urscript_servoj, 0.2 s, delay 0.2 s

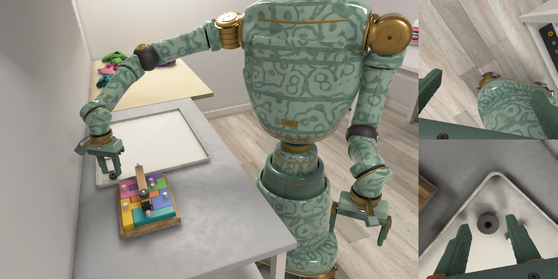R joints 79 60 -91 65 -115 82 -28, 517 -507 796, 0 -1 -100, 17 -98 1, 43. L joints 11 -3 5 105 48 -137 45, 402 254 709, 0 0 -100, 0 -100 0, 110. Torso joints 292. Base. Camera 1073 196 1373, -75 -42 -51, -45 89 -7
servoj([1.3756, 1.0508, -1.5833, 1.1296, -2.0147, 1.4249, -0.4927]) # right
rq_move(154) # right
servoj([0.2004, -0.0578, 0.0881, 1.8345, 0.8348, -2.3842, 0.7939]) # left
rq_move(0) # left
set_torso([0.292])
set_base([0.000, 0.000, 0.0000])

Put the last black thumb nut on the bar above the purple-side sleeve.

servoj([1.3434, 1.0275, -1.5770, 1.0881, -1.9977, 1.3920, -0.4994]) # right
